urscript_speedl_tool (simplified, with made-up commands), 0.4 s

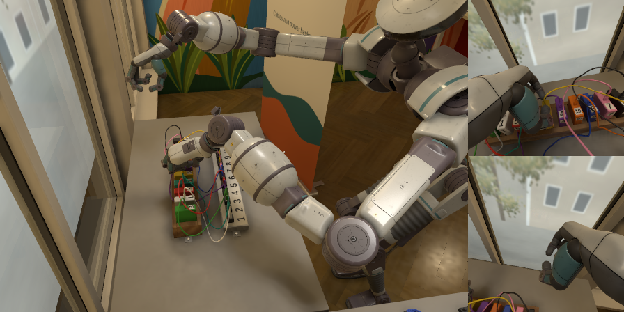R -300 582 1104, -7 93 -36, -100 -6 2, 7, tips 24 39 133, 26 78 135, 9 54 93. L -170 759 909, -15 92 35, 95 4 31, 7, tips 24 -38 133, 26 -77 135, 9 -54 93. Base. Camera 880, 0 61 79, 100 0 0

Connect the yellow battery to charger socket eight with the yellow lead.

right: speedl(in_tool([0.000, 0.000, 0.000, 0.00, 0.00, 0.00]), a=5)
right: rq_move(241)
right: set_thumb([0.000, 0.000, 0.000])
right: set_index([0.000, 0.000, 0.000])
right: set_middle([0.000, 0.000, 0.000])
left: speedl(in_tool([0.000, -0.003, -0.002, 0.00, 0.00, 0.00]), a=5)
left: rq_move(250)
left: set_thumb([-0.002, -0.006, 0.002])
left: set_index([0.001, 0.000, 0.000])
left: set_middle([-0.002, 0.002, 0.000])
set_base([0.000, 0.000, 0.000])
